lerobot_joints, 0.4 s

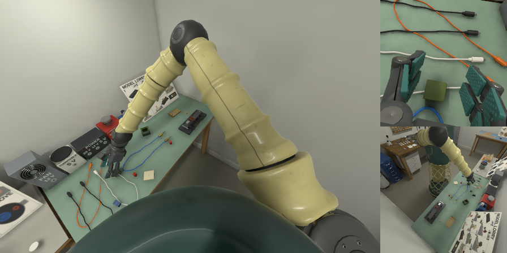R joints 113 -9 46 104 4 -15 88, 493 340 832, -29 56 -77, 89 45 -1, 66. Torso joints 641. Base. Camera 126 -18 1487, 64 -15 -75, -23 -97 0
{"j1.pos": 113.0, "j2.pos": -8.8, "j3.pos": 46.0, "j4.pos": 103.7, "j5.pos": 3.8, "j6.pos": -14.8, "j7.pos": 88.3, "grip.pos": 59, "t1.pos": 641.4, "forward.pos": 0.0, "left.pos": 0.0, "turn_left.pos": 0.0}

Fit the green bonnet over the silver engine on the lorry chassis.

{"j1.pos": 113.0, "j2.pos": -8.6, "j3.pos": 45.9, "j4.pos": 103.7, "j5.pos": 3.8, "j6.pos": -14.9, "j7.pos": 88.2, "grip.pos": 59, "t1.pos": 641.4, "forward.pos": 0.0, "left.pos": 0.0, "turn_left.pos": 0.0}
